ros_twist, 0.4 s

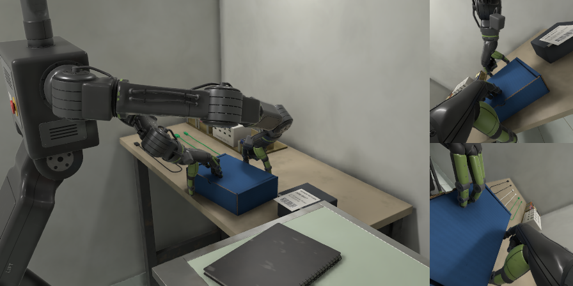R 581 -131 865, 20 4 -98, -18 98 0, 55, tips 14 -1 124, 14 95 126, 6 44 72, -10 40 65, -21 40 59. L 393 -137 868, 22 4 -97, -96 -17 -23, 90, tips 15 6 124, 21 -99 126, 4 -99 124, -12 -100 122, -27 -97 106. Base. Camera -165 -1206 1495, 45 81 -38, 87 -50 -3

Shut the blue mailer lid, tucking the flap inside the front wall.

right_twist: {linear: {x: 0.001, y: 0.000, z: -0.001}, angular: {x: 0.00, y: 0.00, z: 0.00}}
right_gripper: {position: 0.056}
right_thumb: {thumb_x: 0.000, thumb_y: 0.000, thumb_z: 0.000}
right_index: {index_x: 0.000, index_y: 0.000, index_z: 0.000}
right_middle: {middle_x: 0.000, middle_y: 0.000, middle_z: 0.000}
right_ring: {ring_x: 0.000, ring_y: 0.000, ring_z: 0.000}
right_little: {little_x: 0.000, little_y: 0.000, little_z: 0.000}
left_twist: {linear: {x: 0.012, y: 0.000, z: 0.063}, angular: {x: 0.00, y: 0.00, z: 0.00}}
left_gripper: {position: 0.089}
left_thumb: {thumb_x: 0.000, thumb_y: 0.000, thumb_z: 0.000}
left_index: {index_x: 0.000, index_y: 0.000, index_z: 0.000}
left_middle: {middle_x: 0.001, middle_y: -0.007, middle_z: 0.001}
left_ring: {ring_x: 0.000, ring_y: 0.000, ring_z: 0.000}
left_little: {little_x: 0.000, little_y: 0.000, little_z: 0.000}
cmd_vel: {linear: {x: 0.000, y: 0.000}, angular: {z: 0.000}}
